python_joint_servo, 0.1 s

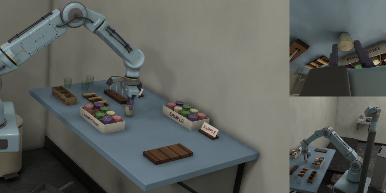R joints -7 46 -4 85 -12 57 -7, 648 46 52, 0 0 -100, -12 -99 0, 38. Torso joints 516. Base. Camera 20 -1760 806, 34 87 -35, 94 -32 11
arm.servo_j([-0.118, 0.811, -0.065, 1.479, -0.202, 0.997, -0.119])
arm.gripper.move(0.038)
torso.move(0.516)
base.move(0.000, 0.000, 0.000)

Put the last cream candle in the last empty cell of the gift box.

arm.servo_j([-0.119, 0.785, -0.067, 1.470, -0.215, 1.039, -0.132])
arm.gripper.move(0.000)
